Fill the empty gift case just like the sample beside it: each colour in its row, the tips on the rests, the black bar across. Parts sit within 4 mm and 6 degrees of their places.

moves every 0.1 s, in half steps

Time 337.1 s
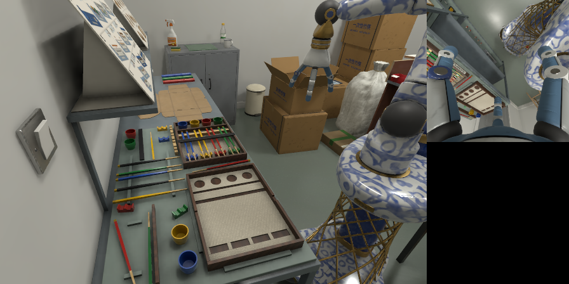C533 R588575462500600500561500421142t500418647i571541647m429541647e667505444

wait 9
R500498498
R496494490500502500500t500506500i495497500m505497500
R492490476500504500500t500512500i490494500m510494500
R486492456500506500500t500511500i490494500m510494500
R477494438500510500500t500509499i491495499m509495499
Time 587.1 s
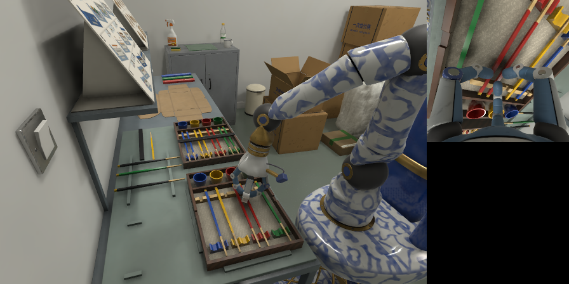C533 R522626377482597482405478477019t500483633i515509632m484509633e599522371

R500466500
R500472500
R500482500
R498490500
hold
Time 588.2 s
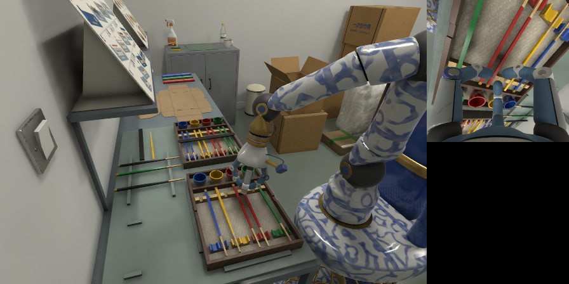C533 R521621381482597483405478477019t500483633i515509632m485509633e601523368

B500465500
B500458500
B500452500
R500500502 B500448500
B500445500
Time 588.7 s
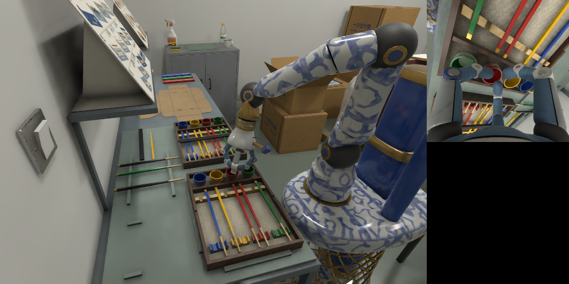C533 R515621404482597482405478477019t500483633i515509632m485509633e594523391

B500444500
B500444500
B500446500
B500449500
B500454500
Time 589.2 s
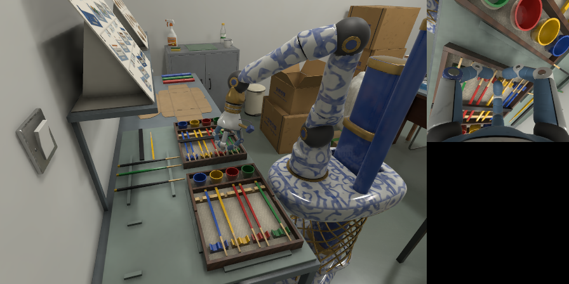C533 R507621433482597482405478477019t500483633i515509632m485509633e586523420

B500460500
B500467500
B500475500
B500484500
hold
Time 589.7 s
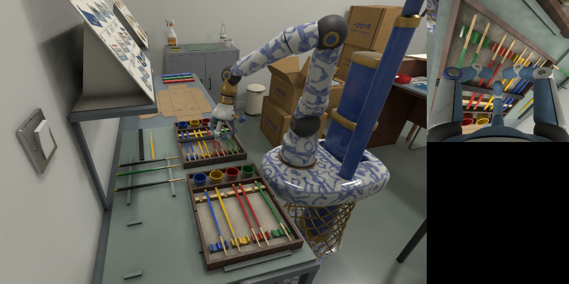C533 R503621449482597482405478477019t500483633i515509632m485509633e582523436

hold
hold
hold
hold
hold
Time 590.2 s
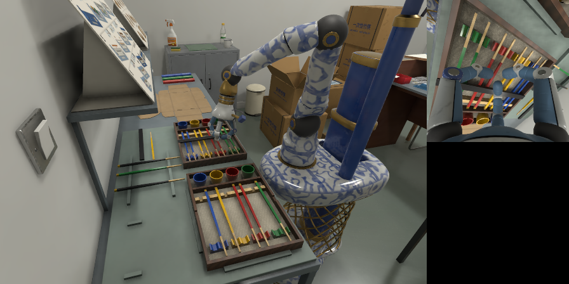C533 R503621449482597482405478477019t500483633i515509632m485509633e582523436

R490488500t500499500i501500500
R478476500500500502500
R458476500500500506500
R440480500500500508500
R438484503500502508500
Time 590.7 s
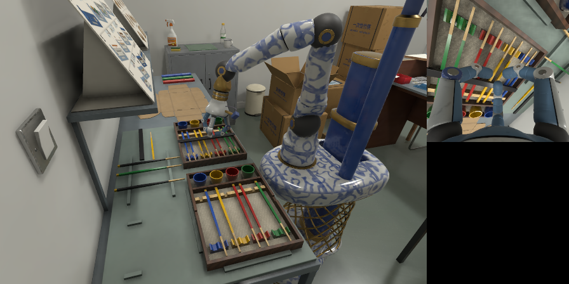C533 R494616449479596482406475477020t500482633i515509632m485509633e579522443

R448488502500502508500e476500528
R454494500500500508500e468508472
R454498498502500508500
R448500500500500508500
R422506505500500510500
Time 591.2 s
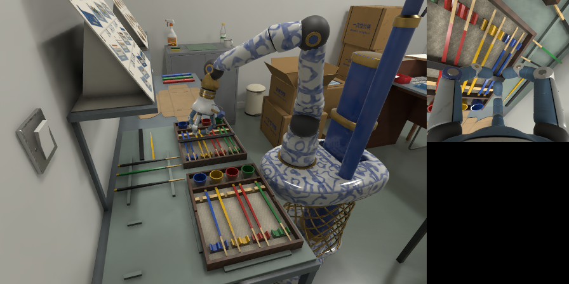C533 R480614449473595483408469477020t500482633i515509632m485509633e569524439

R392516505502500512500
R382530507504500510500
R384540509504500508500
R392548511506500504500
R402550511508500500500
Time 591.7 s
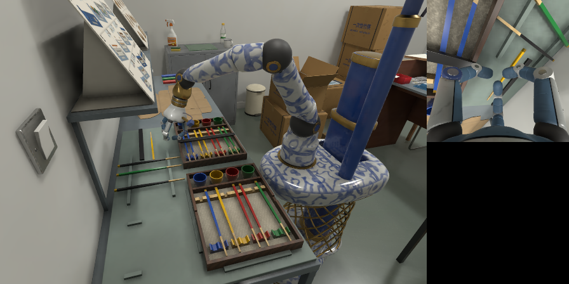C533 R450624451468594487410465475020t500482633i515509632m485509633e541540429

R418546509508500496500
R434540509508500492500e430570497
R452530506506500492500e448558498
R468520504504498494500
R482510504504500496500
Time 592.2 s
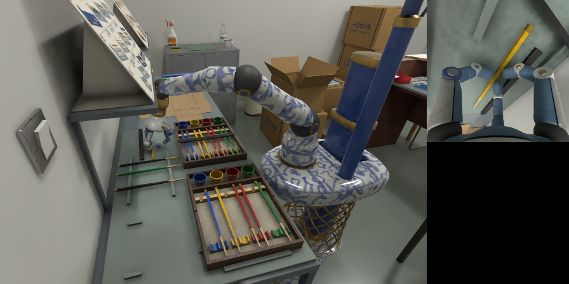C533 R433634453475597492407474472020t500482633i515509632m485509633e523557429

R488506502502500496500
hold
hold
hold
hold
